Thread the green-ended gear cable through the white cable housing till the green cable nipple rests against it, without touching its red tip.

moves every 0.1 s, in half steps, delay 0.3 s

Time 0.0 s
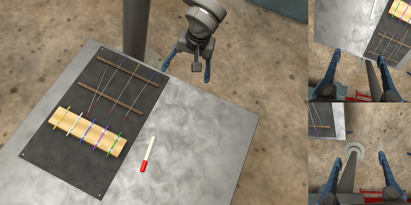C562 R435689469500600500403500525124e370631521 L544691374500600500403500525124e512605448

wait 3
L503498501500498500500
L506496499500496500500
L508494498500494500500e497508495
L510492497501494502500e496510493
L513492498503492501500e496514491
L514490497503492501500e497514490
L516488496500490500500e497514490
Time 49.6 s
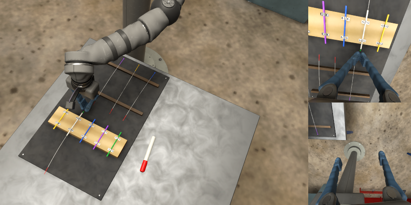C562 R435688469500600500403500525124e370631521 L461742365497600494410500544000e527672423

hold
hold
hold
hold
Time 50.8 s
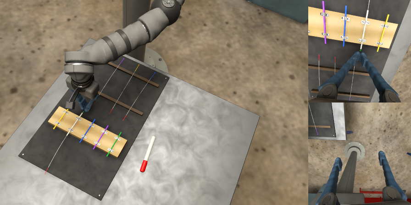C562 R435688469500600500403500525124e370631521 L461742365497600494410500544000e527672423

hold
hold
hold
hold
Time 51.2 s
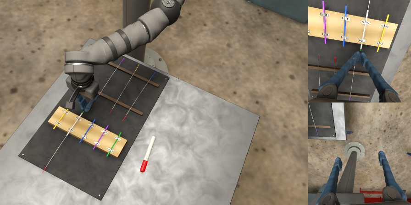C562 R435688469500600500403500525124e370631521 L461742365497600494410500544000e527672423

hold
hold
hold
hold
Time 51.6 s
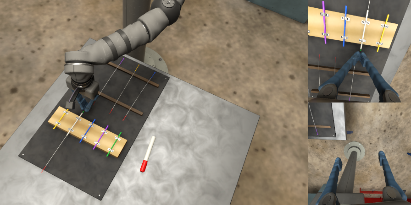C562 R435688469500600500403500525124e370631521 L461742365497600494410500544000e527672423

hold
hold
hold
hold
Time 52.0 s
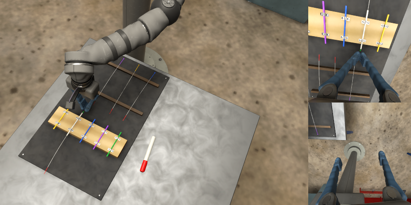C562 R435688469500600500403500525124e370631521 L461742365497600494410500544000e527672423

hold
hold
hold
hold
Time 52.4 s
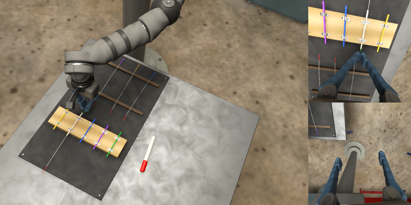C562 R435688469500600500403500525124e370631521 L461742365497600494410500544000e527672423

hold
hold
hold
hold
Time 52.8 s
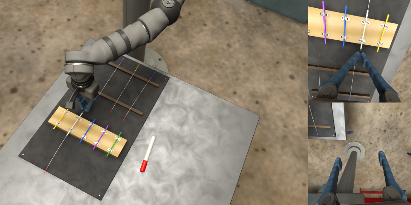C562 R435688469500600500403500525124e370631521 L461742365497600494410500544000e527672423

hold
hold
hold
hold
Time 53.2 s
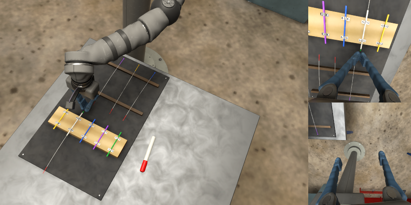C562 R435688469500600500403500525124e370631521 L461742365497600494410500544000e527672423

hold
hold
hold
hold
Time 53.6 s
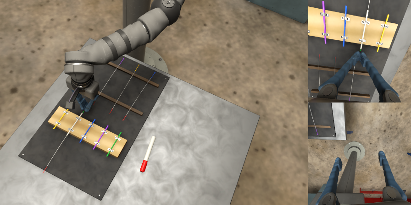C562 R435688469500600500403500525124e370631521 L461742365497600494410500544000e527672423

hold
hold
hold
hold
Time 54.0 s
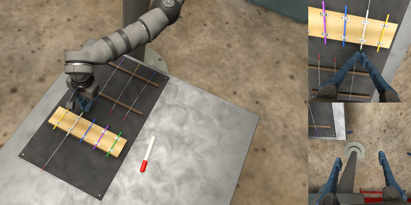C562 R435688469500600500403500525124e370631521 L461742365497600494410500544000e527672423

hold
hold
hold
hold
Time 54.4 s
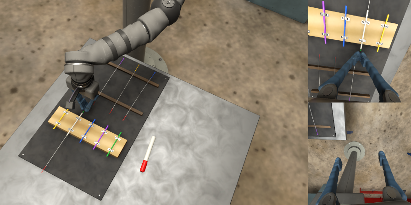C562 R435688469500600500403500525124e370631521 L461742365497600494410500544000e527672423

hold
hold
hold
hold
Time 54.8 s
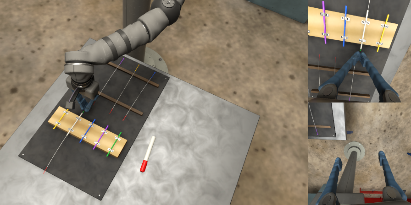C562 R435688469500600500403500525124e370631521 L461742365497600494410500544000e527672423

hold
hold
hold
hold
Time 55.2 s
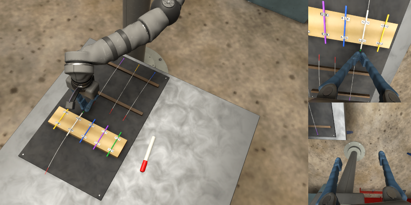C562 R435688469500600500403500525124e370631521 L461742365497600494410500544000e527672423

hold
hold
hold
hold
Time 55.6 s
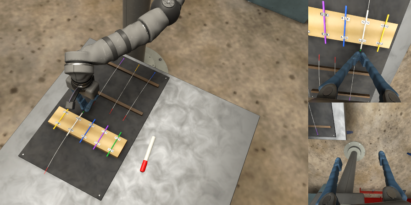C562 R435688469500600500403500525124e370631521 L461742365497600494410500544000e527672423

hold
hold
hold
hold
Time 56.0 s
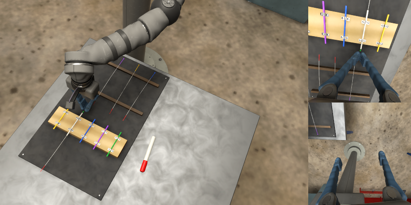C562 R435688469500600500403500525124e370631521 L461742365497600494410500544000e527672423

hold
hold
hold
hold
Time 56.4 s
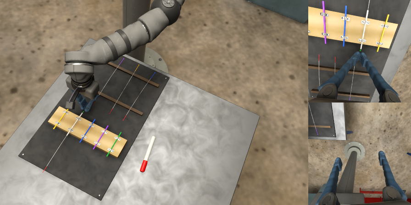C562 R435688469500600500403500525124e370631521 L461742365497600494410500544000e527672423

hold
hold
hold
hold
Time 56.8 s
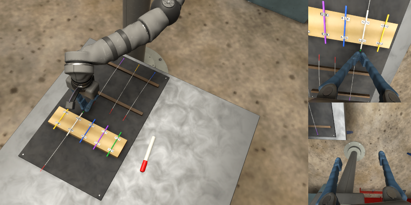C562 R435688469500600500403500525124e370631521 L461742365497600494410500544000e527672423

hold
hold
hold
hold
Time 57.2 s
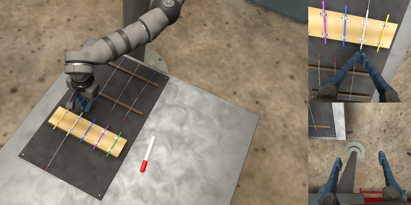C562 R435688469500600500403500525124e370631521 L461742365497600494410500544000e527672423

hold
hold
hold
hold
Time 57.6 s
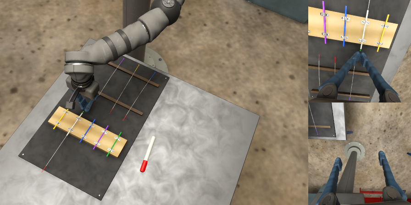C562 R435688469500600500403500525124e370631521 L461742365497600494410500544000e527672423

hold
hold
hold
hold
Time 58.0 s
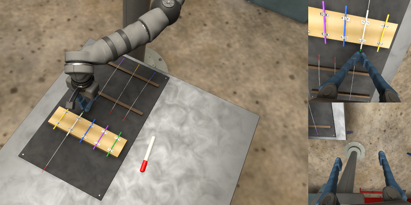C562 R435688469500600500403500525124e370631521 L461742365497600494410500544000e527672423

hold
hold
hold
hold
